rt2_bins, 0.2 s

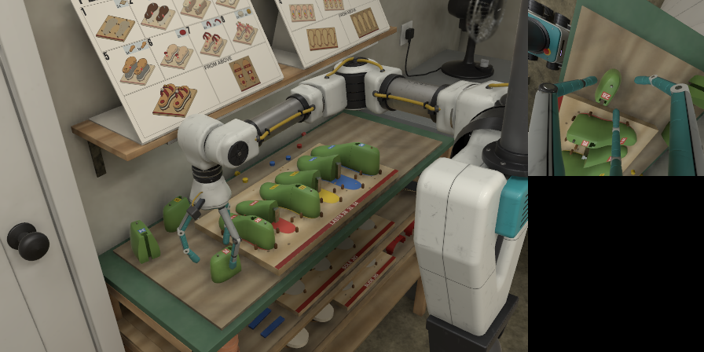R 530 67 59, 0 0 -100, 100 -8 0, 82, tips 0 -48 200, 41 24 200, -41 24 200. Base. Camera -148 606 785, 59 -61 -53, -74 -67 -5

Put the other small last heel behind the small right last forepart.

0 128 128 119 128 128 128 134 128 128 128 128 128 128 128 128 128 128 128 128
